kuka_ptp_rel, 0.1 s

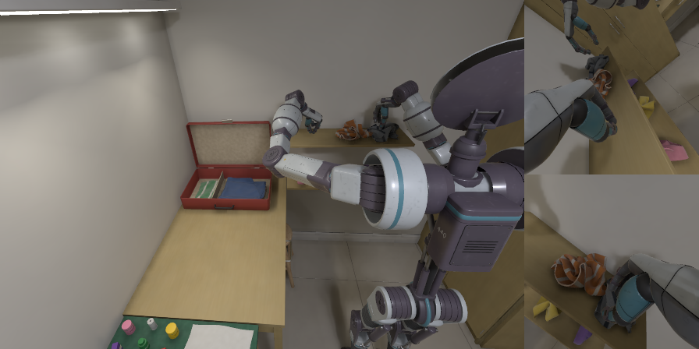R joints 65 13 -29 96 23 -101 26, 787 -55 479, 10 1 -100, 99 12 10, 37, tips 22 29 153, 30 87 155, 5 87 155. L joints 74 42 -42 71 91 -83 -71, 817 320 420, 31 2 -95, -9 100 0, 0, tips 21 -50 152, 26 -66 155, 9 -54 86. Torso joints 569. Base. Camera -593 490 1056, 82 9 -56, 7 -100 -6

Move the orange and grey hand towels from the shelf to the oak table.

R: PTP_REL {A1 0.03, A2 -0.13, A3 -0.09, A4 -0.10, A5 -0.09, A6 0.04, A7 0.07}
R: GRIP(37.0)
L: PTP_REL {A1 -0.04, A2 0.35, A3 0.32, A4 -0.60, A5 0.20, A6 -0.37, A7 -0.86}
L: GRIP(0.1)
L: SET_thumb({thumb_x 0.1, thumb_y 1.1, thumb_z -0.1})
